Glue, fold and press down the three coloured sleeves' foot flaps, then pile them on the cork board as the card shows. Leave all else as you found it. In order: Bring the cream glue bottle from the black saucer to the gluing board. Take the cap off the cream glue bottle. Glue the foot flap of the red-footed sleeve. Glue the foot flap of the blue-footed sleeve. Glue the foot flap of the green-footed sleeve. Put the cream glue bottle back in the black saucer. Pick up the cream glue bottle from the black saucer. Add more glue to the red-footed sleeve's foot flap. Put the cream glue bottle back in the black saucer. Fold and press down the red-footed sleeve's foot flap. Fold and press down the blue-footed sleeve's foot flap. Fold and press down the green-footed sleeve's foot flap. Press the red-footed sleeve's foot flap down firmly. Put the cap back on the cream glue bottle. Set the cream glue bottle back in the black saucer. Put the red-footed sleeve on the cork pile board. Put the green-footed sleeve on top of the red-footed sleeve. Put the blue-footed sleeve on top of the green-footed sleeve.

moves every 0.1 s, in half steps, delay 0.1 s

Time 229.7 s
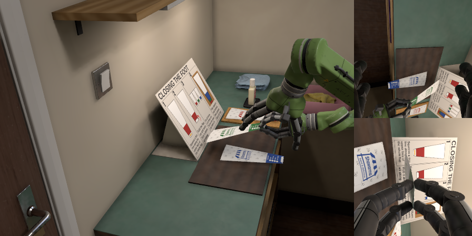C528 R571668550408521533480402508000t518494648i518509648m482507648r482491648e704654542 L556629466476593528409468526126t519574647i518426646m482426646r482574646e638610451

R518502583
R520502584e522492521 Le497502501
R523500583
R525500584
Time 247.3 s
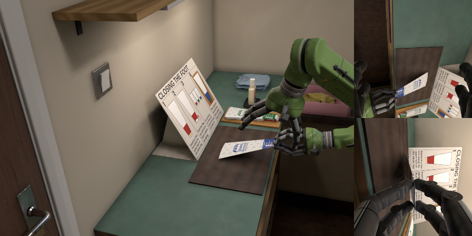C528 R578676532407520530481402506000t518493649i518508649m482508649r482492648e708654539 L555629466476593528409468527126t519574647i518426646m482426646r482574646e637610452

R474450511
R488466505
R498482504
hold
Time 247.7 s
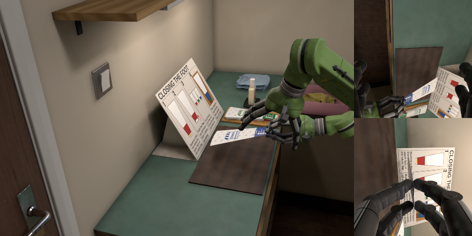C528 R573666533407521530480402507000t518493649i518508649m482508649r482492648e705651539 L555629466476593528409468527126t519574647i518426646m482426646r482574646e637610452

hold
hold
R502498501
hold
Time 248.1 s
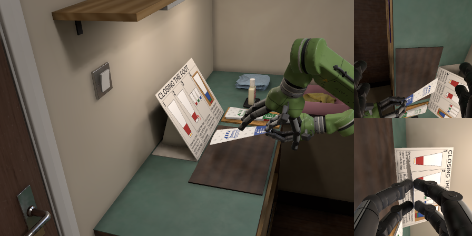C528 R573666533407521530480402507000t518493649i518508649m482508649r482492648e705651539 L555629466476593528409468527126t519574647i518426646m482426646r482574646e637610452

hold
hold
R503500520
R505502541500502500500
R506504565
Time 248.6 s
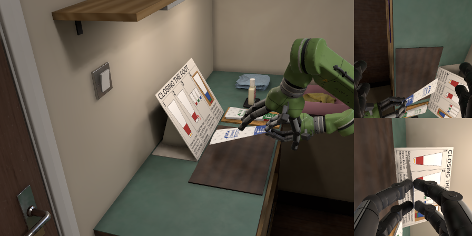C528 R573666536407521530480402507000t518493649i518508649m482508649r482492648e706651540 L555629466476593528409468527126t519574647i518426646m482426646r482574646e637610452

R507506583502502501500
R507506591502502501500
R508508589500504500500
R511506588
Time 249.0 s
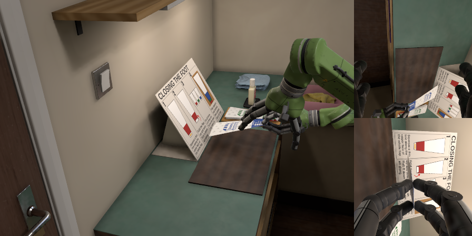C528 R574668554408521532480402507000t518493649i518508649m482508649r482492648e709652545 L555629466476593528409468527126t519574647i518426646m482426646r482574646e637610452

R515504590
R521504591502502501500
R526502590
R532500588
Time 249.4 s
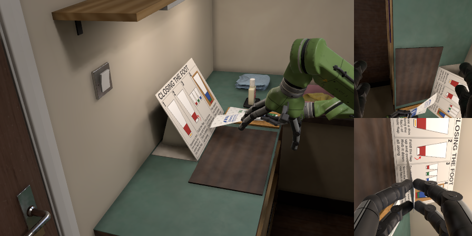C528 R577670574408521533481402506000t518493649i518508649m482508649r482492648e713650549 L555629466476593528409468527126t519574647i518426646m482426646r482574646e637610452

R536498588
R536500588
R535500585
R530498566500502500500e498456512
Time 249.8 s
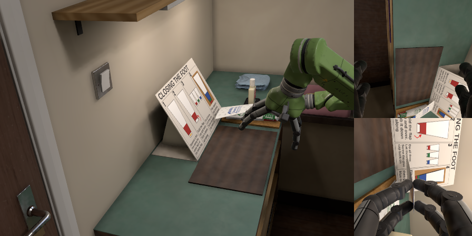C528 R584670593408520533481402507000t518493649i518508649m482508649r482492648e715640552 L555629466476593528409468527126t519574647i518426646m482426646r482574646e637610452

R521498548e502492508
R517500539e503518506 Le497498501
R517500536
R518498537
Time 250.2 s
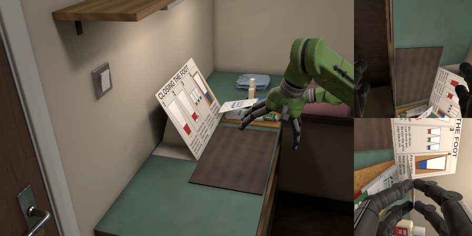C528 R589670604408520534481402507000t518493649i518508649m482508649r482492648e717643553 L555629466476593528409468527126t519574647i518426646m482426646r482574646e637610452

R519498540
R518500537
R511500522
R505498507
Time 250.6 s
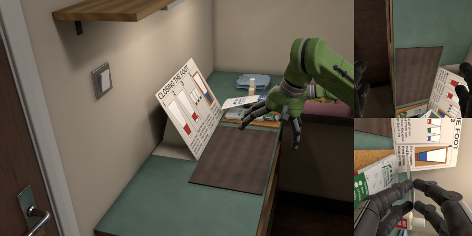C528 R592670612408521534481402507000t518493649i518508649m482508649r482492648e718648554 L555629466476593528409468527126t519574647i518426646m482426646r482574646e637610452

hold
hold
hold
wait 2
R503500499
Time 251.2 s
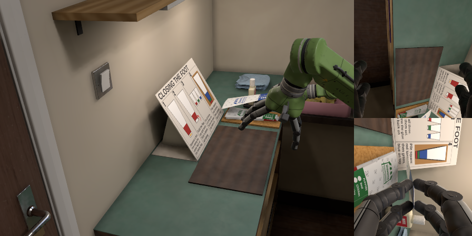C528 R592670612408521534481402507000t518493649i518508649m482508649r482492648e718648554 L555629466476593528409468527126t519574647i518426646m482426646r482574646e637610452

hold
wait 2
B496501500
B487503500
B481504500
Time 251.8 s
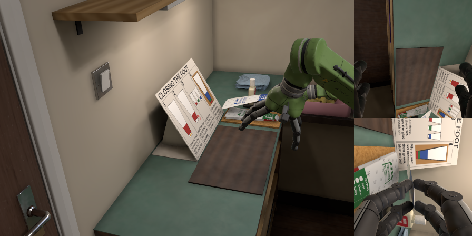C528 R593671611408521534480402507000t518493649i518508649m482508649r482492648e720648553 L556629465476593528409469527126t519574647i518426646m482426646r482574646e639610450

B484503500
hold
hold
hold
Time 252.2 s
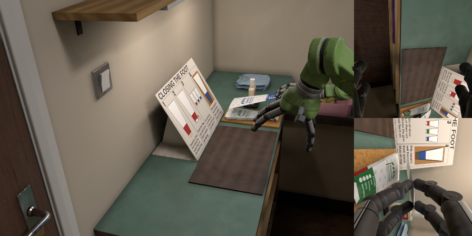C528 R599669608408520534481402507000t518493649i518508649m482508649r482492648e723648551 L562628462475593528409468526126t519574647i518426646m482426646r482574646e643610448

hold
hold
hold
hold
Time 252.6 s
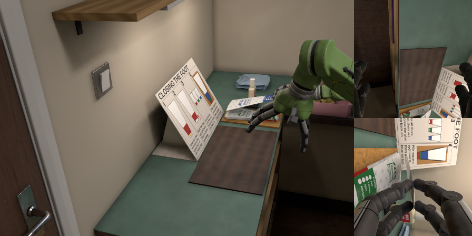C528 R598670608408521534481402507000t518493649i518508649m482508649r482492648e723648551 L561629463476593528409468527126t519574647i518426646m482426646r482574646e643610448

hold
hold
hold
hold
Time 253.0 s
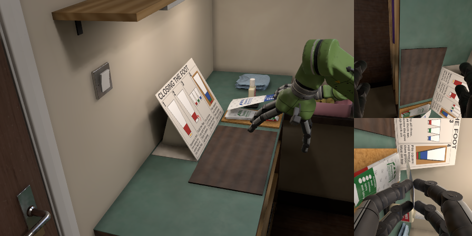C528 R598670608408521534481402507000t518493649i518508649m482508649r482492648e723648551 L561629463476593528409468527126t519574647i518426646m482426646r482574646e643610448

hold
hold
R502506501
R499518502
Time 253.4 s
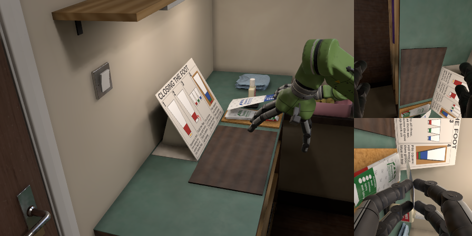C528 R598670608408520534481402507000t518493649i518508649m482508649r482492648e723649551 L561629463476593528409468527126t519574647i518426646m482426646r482574646e643610448

R498526504498498499500
R499528502
R504526500499500497500
R507522499499500497500
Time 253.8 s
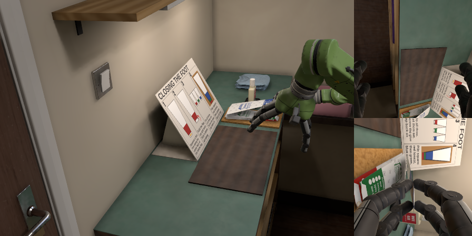C528 R598677609408522533479403508000t518493649i518508649m482508649r482492648e722652551 L561629463476593528409468527126t519574647i518426646m482426646r482574646e643610448

R508522498499500497500
R505520498499500497500
R505520498497500496500
R505520498497500496500
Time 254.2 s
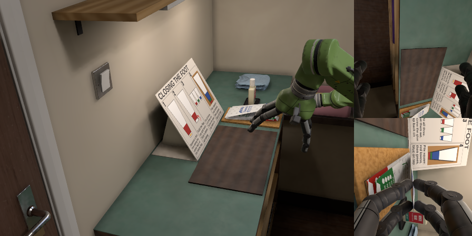C528 R599682608409525533477403509000t518493649i518508649m482508649r482492648e723653551 L561629463476593528409468527126t519574647i518426646m482426646r482574646e643610448

R505518498499500497500
R505512498499500497500
R503502499496500491500t500506497i500492496m500492496r500507496
R500496500494500481500t500504497i500495497m500495497r500505497
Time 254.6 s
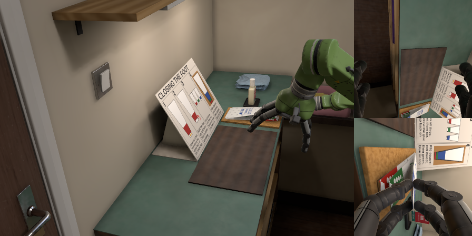C528 R599685608410529532473404510000t518493648i518508649m482508648r482492648e722652551 L561629463476593528409468527126t519574647i518426646m482426646r482574646e643610448

R500496500492498473500t500496498i500503498m500503498r500497498
R499494502488500468500t500501499i500498498m500498499r500502499e474460513 L503498499
R498494504485500465500t500496499i500504498m500504499r500496499e468474517
R495494504486500463500t500498499i500503499m500503499e460480519
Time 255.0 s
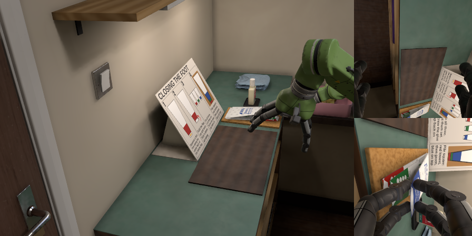C528 R598685608419551529452414517001t518491647i518508647m482509647r482491647e717643554 L561629462476593528409468527126t519574647i518426646m482426646r482574646e643610448

R495496504488500464500t500492500i500508500m500509499r500490499e452486521
R494498503488500464500t500498500i500503500m500503500r500497500
R492502502486500463500t500494500i500507500m500506500r500494500
R491500504486500463500t500497500i500504500m500503500r500498500
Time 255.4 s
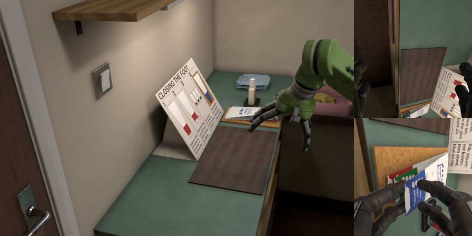C528 R597686609439576522429435526015t518484646i518516646m482516646r482484646e706638559 L561629463476593528409468527126t519574647i518426646m482426646r482574646e643610448

R492502502486500463500t500491500i500509500m500508500r500492500
R492502502486500463500t500497500i500503500m500503500r500497500
R491502504488500464500t500493500i500507500m500507500r500493500
R491500504488500464500t500497500i500503500m500503500r500497500
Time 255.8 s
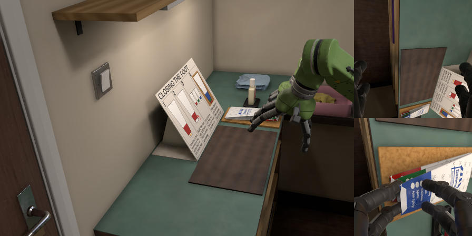C528 R595687609459590515415456530026t518479646i518521646m482521646r482479646e691627566 L561629463476593528409468527126t519574647i518426646m482426646r482574646e643610448

R491500504487500466500t500493500i500508500m500508500r500492500
R492498502488500468500t500498500i500503500m500503500r500497500
R499498502492500477500t500493500i500507500m500508500r500493500
R505496498496500486500t500497500i500503500m500503500r500497500
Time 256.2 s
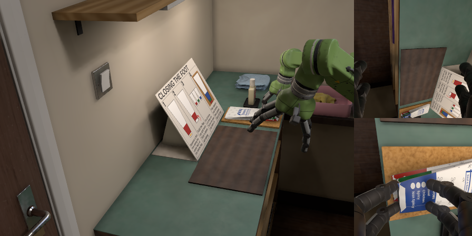C528 R594688610481598507408480533038t518473647i518527646m482527646r482473646e676618572 L561629463476593528409468527126t519574647i518426646m482426646r482574646e643610448

R508496498498500492500t500493500i500507500m500507500r500493500
R508496498498500495500t500498500i500503500m500503500r500497500
R508500498498500495500t500494500i500507500m500507500r500493500
R506496497498500499500t500503500i500497500m500497500r500503500
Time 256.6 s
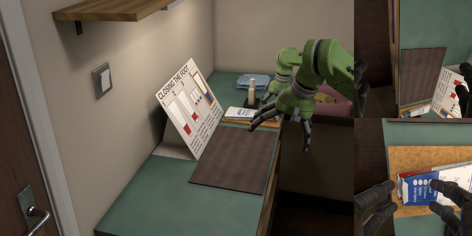C528 R596688609486599505407485533050t518467647i518533646m482533646r482467646e674617573 L561629463476593528409468527126t519574647i518426646m482426646r482574646e643610448

R517482493503500511500t500509500i500491500m500491500r500509500
R531466490508500523500t500499500i500503500m500503500r500497500
R536448488510500528500t500489500i500510500m500511500r500489500
R531438490509500525500i500512500m500512500
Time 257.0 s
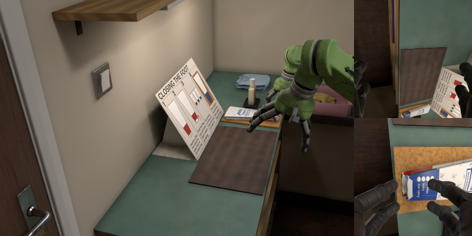C528 R600681608473596510410471532051t518466647i518534647m482534647r482466647e687622568 L561629463476593528409468527126t519574647i518426646m482426646r482574646e643610448

R517428493506500519500
R505420498505500512500
R502414501504500509500
R504414500502500508500
